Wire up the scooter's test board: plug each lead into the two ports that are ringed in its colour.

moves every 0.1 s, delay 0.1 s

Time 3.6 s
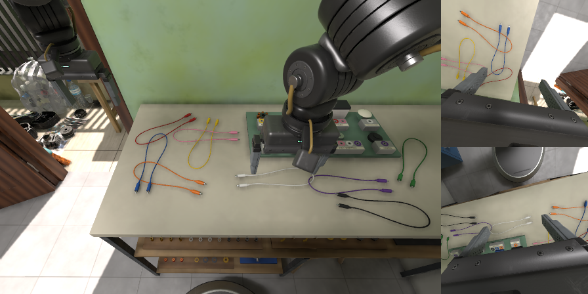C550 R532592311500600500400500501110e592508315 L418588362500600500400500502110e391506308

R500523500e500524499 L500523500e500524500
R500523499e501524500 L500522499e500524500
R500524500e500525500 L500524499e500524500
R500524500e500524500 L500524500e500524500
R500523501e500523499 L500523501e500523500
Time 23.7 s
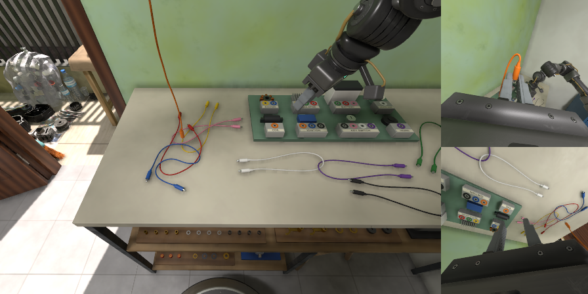C551 R551583355478594526424500435036e619515305 L474502347587500549549500413011e360516283

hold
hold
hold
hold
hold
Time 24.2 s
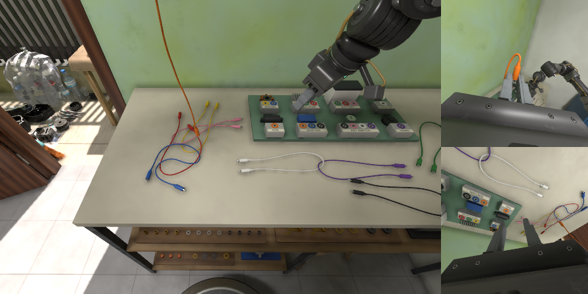C551 R551583355478594526424500435036e619515305 L474502347587500549549500413011e360516283

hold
L502500500
L504500499
L509500498500501500500
L514500498
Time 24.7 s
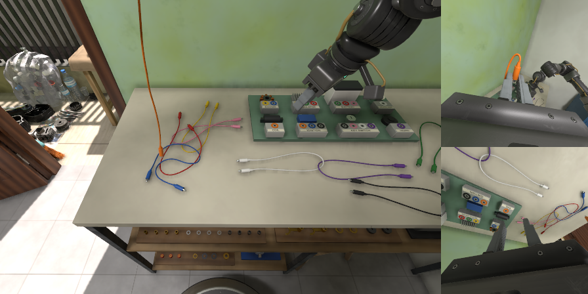C551 R551583355478594526424500435036e619515305 L475502347587500549549500413011e360516283

L517500498500502500500
L519501498500503500500
L518503497500504500500
L518504497500504499500
L518506497500503499500
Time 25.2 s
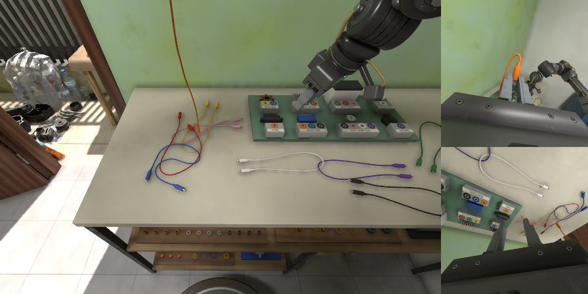C551 R551583355478594526424500435036e618515305 L482503346589500545545500411011e364514288

L518507497500503500500e510497511
L519510497500504500500e510497511
L518512497500504500500e510500512
L518516497500504500500
L517520498500504500500
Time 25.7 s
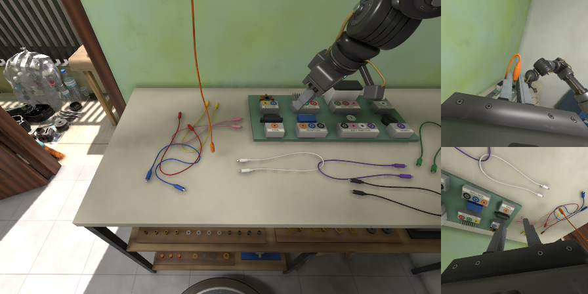C551 R551583355478594526424500435036e618515305 L491506344592500540540500408011e368513293

L517528498500505500500
R500499500 L516537500500505500500
R499495500 L514552504500505500500e507530524
R497490501 L513564509500505500500e508538526
R493482504500496500500 L515569515500505500500e514545530
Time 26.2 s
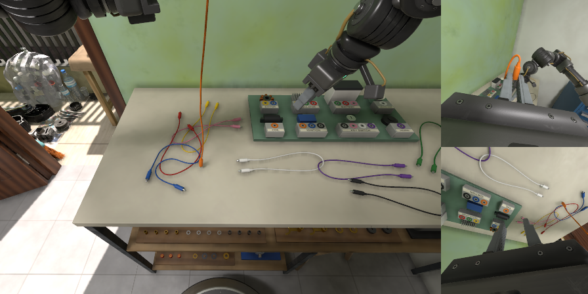C551 R551583355478594526424500435036e618515305 L498521344594500533533500406011e372521302

R488477507500491500500 L519569521500505500500e518545531
R483473510500487500500 L525566525500505500500e526545533
R480474511500485500500 L529563529500505500500e532543532
R477476513500484500500 L532559532500504500500e538541531
R476479514500484500500 L534555534500504500500e541537528
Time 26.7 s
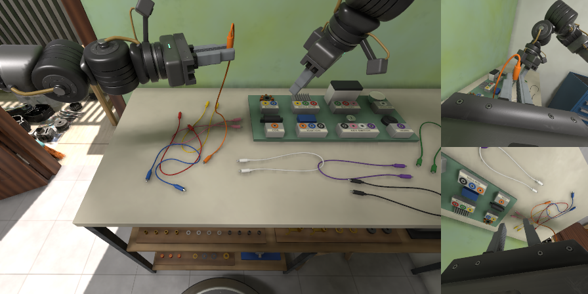C551 R546573358475594522434500425036e613509306 L508552354597500525525500403011e382541316

R475485514500486500500 L534547534500503500500
R477491513500488500500 L532538532500503500500
R482497510 L525525525
R488501506500496500500 L517515517500501500500
R494502502 L508506508
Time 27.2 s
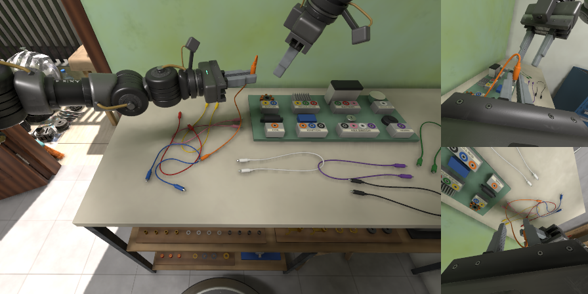C551 R535566364471594516451500413036e601505310 L523573368598500520520500402011e400556327

hold
hold
hold
hold
hold
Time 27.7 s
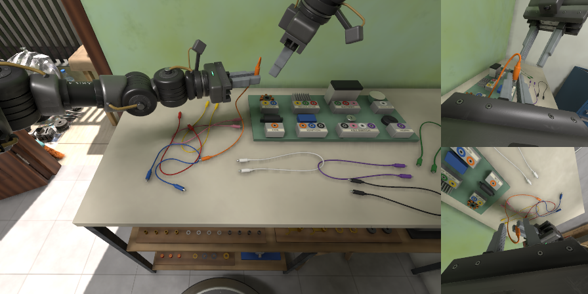C551 R534567365470594516452500412036e599506311 L525574370598500519519500402011e403557328

hold
R500499499
R500499498
hold
hold
